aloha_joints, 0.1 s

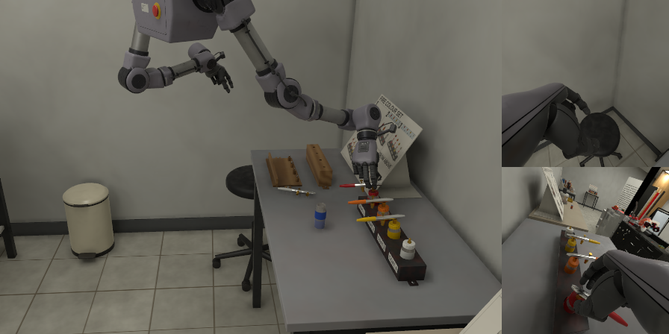R joints 23 13 47 -20 -94 149, 424 -511 122, 13 -21 -97, -85 -52 0, 28, tips 15 25 124, 22 68 126, 5 68 125, -11 40 66, -27 37 59. L joints -23 1 124 -14 -58 63, 388 301 253, 36 -30 -88, -64 -77 0, 28, tips 15 -17 125, 23 -76 126, 5 -43 74, -11 -40 66, -27 -38 59. Torso joints 718. Base. Camera -733 -1442 826, 53 74 -42, 82 -58 1
[-0.399, 0.023, 2.164, -0.250, -1.020, 1.104, 0.29, 0.015, -0.017, 0.125, 0.023, -0.076, 0.126, 0.005, -0.043, 0.074, -0.011, -0.040, 0.066, -0.027, -0.038, 0.059, 0.409, 0.221, 0.814, -0.357, -1.632, 2.600, 0.29, 0.015, 0.025, 0.124, 0.022, 0.068, 0.126, 0.005, 0.068, 0.125, -0.011, 0.040, 0.066, -0.027, 0.037, 0.059, 0.718, 0.000, 0.000, 0.000]

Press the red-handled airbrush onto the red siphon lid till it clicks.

[-0.399, 0.023, 2.165, -0.250, -1.020, 1.104, 0.29, 0.015, -0.017, 0.125, 0.023, -0.076, 0.126, 0.005, -0.043, 0.073, -0.011, -0.041, 0.066, -0.027, -0.038, 0.059, 0.409, 0.221, 0.811, -0.358, -1.629, 2.602, 0.29, 0.015, 0.025, 0.125, 0.022, 0.069, 0.125, 0.005, 0.069, 0.125, -0.011, 0.040, 0.066, -0.027, 0.037, 0.059, 0.718, 0.000, 0.000, 0.000]
